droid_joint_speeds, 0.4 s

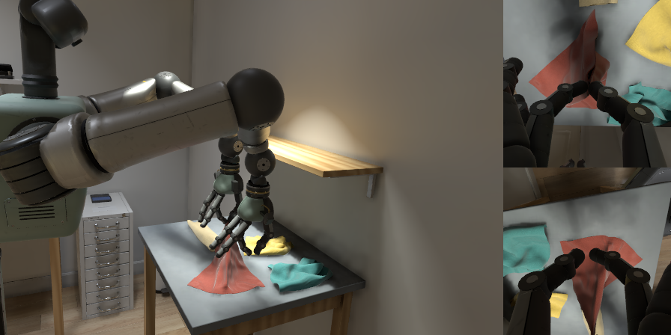R joints 114 22 -116 101 -70 19 -12, 523 -103 147, -1 -1 -100, -100 2 1, 4, tips 0 -12 145, 23 101 130, 0 10 146, -23 102 130. L joints 114 23 -115 101 -71 18 -13, 528 103 154, 0 0 -100, 100 2 0, 0, tips 0 10 145, 23 -77 145, 0 -7 147, -23 -84 143. Torso joints 702. Base. Camera 136 -875 560, 42 88 -22, 91 -41 7

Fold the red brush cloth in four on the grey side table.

[-0.25, -0.09, 0.06, 0.06, 0.06, -0.21, 0.59, 0.70, 0.000, -0.035, 0.001, 0.000, 0.000, 0.000, 0.000, 0.035, 0.001, 0.000, 0.000, 0.000, 0.00, 0.00, 0.00, 0.00, 0.00, 0.00, 0.00, 1.00, 0.000, 0.000, 0.000, 0.000, 0.000, 0.000, 0.000, 0.000, 0.000, 0.000, 0.000, 0.000, 0.000, 0.000, 0.000, 0.000]
